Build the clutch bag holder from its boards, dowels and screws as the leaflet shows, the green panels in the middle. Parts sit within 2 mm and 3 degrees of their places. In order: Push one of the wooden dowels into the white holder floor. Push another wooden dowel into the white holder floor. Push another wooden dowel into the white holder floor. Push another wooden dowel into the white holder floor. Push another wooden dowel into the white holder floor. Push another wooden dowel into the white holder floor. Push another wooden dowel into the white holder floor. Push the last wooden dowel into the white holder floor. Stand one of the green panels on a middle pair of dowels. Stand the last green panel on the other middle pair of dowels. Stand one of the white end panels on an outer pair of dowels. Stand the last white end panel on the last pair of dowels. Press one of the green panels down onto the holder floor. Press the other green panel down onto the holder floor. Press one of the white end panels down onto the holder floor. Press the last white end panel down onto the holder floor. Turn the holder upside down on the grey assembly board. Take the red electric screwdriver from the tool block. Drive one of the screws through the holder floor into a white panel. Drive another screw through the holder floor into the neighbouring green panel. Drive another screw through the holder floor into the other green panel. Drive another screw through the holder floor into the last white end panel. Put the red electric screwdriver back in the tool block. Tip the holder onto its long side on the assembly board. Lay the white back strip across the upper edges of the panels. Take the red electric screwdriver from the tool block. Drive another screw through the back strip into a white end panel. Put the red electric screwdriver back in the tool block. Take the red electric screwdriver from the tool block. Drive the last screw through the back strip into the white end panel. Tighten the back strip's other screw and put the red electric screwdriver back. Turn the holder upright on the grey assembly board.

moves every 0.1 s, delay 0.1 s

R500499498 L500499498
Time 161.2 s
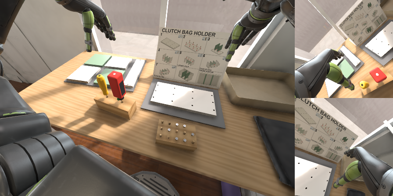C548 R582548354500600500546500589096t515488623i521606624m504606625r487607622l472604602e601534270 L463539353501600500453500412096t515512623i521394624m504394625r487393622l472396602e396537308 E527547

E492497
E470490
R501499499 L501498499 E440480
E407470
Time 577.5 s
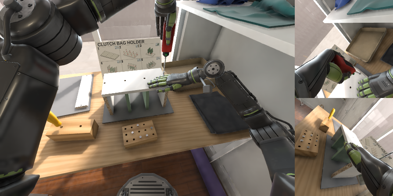C548 R528598346477597508406476522030t555604574i527643597m504654601r482644598l460623585e605590288 L524541371503600500476501403035t520477624i520426626m504428625r487435621l473432609e456519307 E500547

hold
Rr500493506 L499506502
L499507502
Ri500489510 L499508502
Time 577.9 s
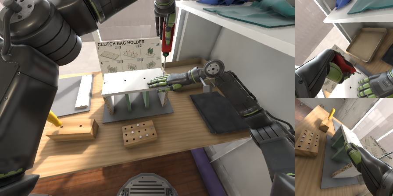C547 R528598346477597508406476523030t555604574i527643597m504654601r482644598l460623585e605590288 L524541371504600500476501403035t520477624i521426626m505428625r488435622l473432609e456519307 E500547

Rm501474521
Rr501492508 L499509502
Rm502474522
L500509502
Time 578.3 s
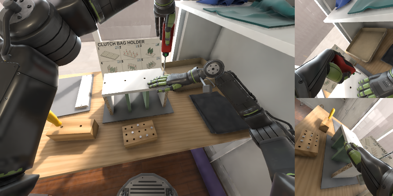C547 R528598346477597508406476523030t555604574i527643597m504654601r482644598l460623585e605590288 L524541371504600500476501403035t521477624i521426626m505428625r488435622l473432609e456519307 E500547

Ri500490510m502473522r501493507 L500510502
hold
hold
Ri500490510 L500510502
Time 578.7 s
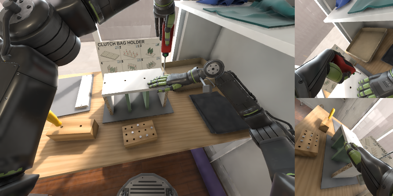C547 R528598346477597508406476523030t555604574i527643597m504654601r482644598l460623585e605590288 L524542371504600500476501403035t521477624i521426626m505428625r488435622l473432609e456519308 E500547

Rm502472522 L500510502
Rr501494507
Lt494456479i500529491r500502499
Rr500495506 L499509502
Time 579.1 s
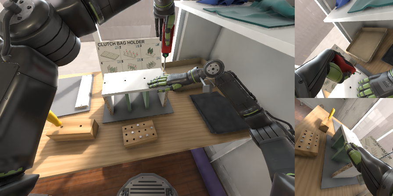C547 R528598346477597508406476523030t555604574i527643597m504654601r482644598l460623585e605590288 L524542371504600500477501403034t522476624i521426626m504428625r488435622l473432609e455519308 E500547

Ri500491509
Rm502472522r500495505 Li499529491r501504499
Rr500494506
Rm502471522 L500507502
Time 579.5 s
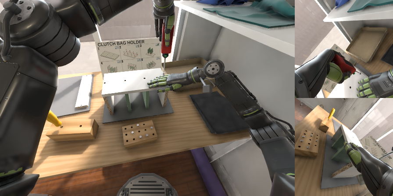C547 R528598346477597508406476523030t555604574i527643597m504654601r482644598l460623585e605590288 L523543371504600500477501403034t522476624i521426626m504428625r488435621l473432609e455519308 E500547

Rr500495505 L500507502t493456479r501502499
hold
L499507502
Rm501471523 L499507502t492456479r501504499
